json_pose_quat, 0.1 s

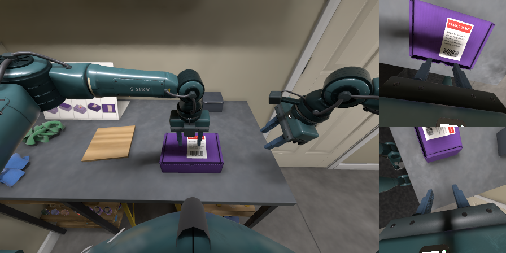R 413 -233 199, 24 26 -93, 97 -6 23, 47. L 432 6 155, 4 0 -100, 1 -100 0, 52. Base. Head 1 43. Camera 112 1 523, 73 1 -68, 2 -100 0
{"right": {"position": [0.413, -0.233, 0.199], "rotation": [0.010, -0.705, -0.685, -0.180], "gripper": 0.047}, "left": {"position": [0.432, 0.006, 0.155], "rotation": [0.001, -1.000, -0.005, -0.021], "gripper": 0.052}, "base": [0.000, 0.000, 0.000], "head": [0.017, 0.750]}

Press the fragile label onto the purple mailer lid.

{"right": {"position": [0.414, -0.233, 0.200], "rotation": [0.009, -0.705, -0.686, -0.180], "gripper": 0.080}, "left": {"position": [0.419, 0.046, 0.176], "rotation": [0.001, -1.000, -0.005, -0.017], "gripper": 0.080}, "head": [0.015, 0.747]}
